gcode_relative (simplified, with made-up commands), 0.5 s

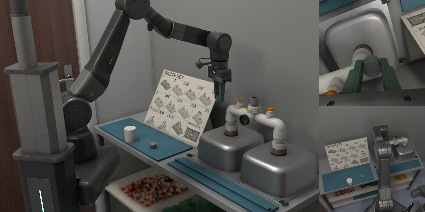R 390 -490 268, 0 0 -100, 81 58 0, 27. Base. Camera -1185 -648 781, 91 24 -33, 24 -97 -5

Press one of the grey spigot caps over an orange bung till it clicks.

G91 G1 X-28.3 Y-75.3 Z30.6 A0.0 B0.0 C0.0 S15.2
